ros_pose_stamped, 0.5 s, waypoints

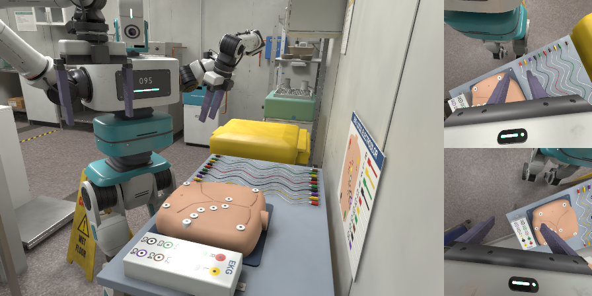R 370 -239 373, 0 0 -100, 0 100 0, 128. L 284 164 297, -33 -8 -94, -24 97 0, 48. Base. Camera 1048 -482 538, -68 65 -34, 68 73 3
right_pose: {position: {x: 0.3701, y: -0.2393, z: 0.3730}, orientation: {x: 0.001, y: 1.000, z: 0.000, w: 0.000}}
right_gripper: {position: 0.1280}
left_pose: {position: {x: 0.2840, y: 0.1639, z: 0.2969}, orientation: {x: 0.120, y: -0.978, z: 0.021, w: 0.171}}
left_gripper: {position: 0.0480}
base: {forward: 0.0000, left: 0.0000, turn_left: 0.000}

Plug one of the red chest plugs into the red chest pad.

right_pose: {position: {x: 0.3699, y: -0.2397, z: 0.3728}, orientation: {x: 0.001, y: 1.000, z: 0.000, w: 0.000}}
left_pose: {position: {x: 0.2545, y: 0.1804, z: 0.0994}, orientation: {x: 0.236, y: -0.905, z: 0.092, w: 0.343}}
left_gripper: {position: 0.0300}
base: {forward: -0.0002, left: 0.0000, turn_left: 0.000}
